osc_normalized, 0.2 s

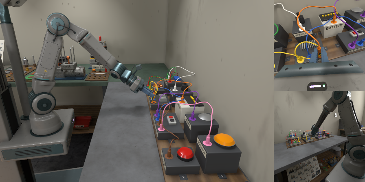R 624 -26 94, 78 -29 -56, -35 -94 0, 10. Camera 366 -942 495, 17 91 -37, 98 -19 0

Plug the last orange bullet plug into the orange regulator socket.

[0.000, 0.000, 0.000, 0.000, 0.000, 0.000, 1.00]
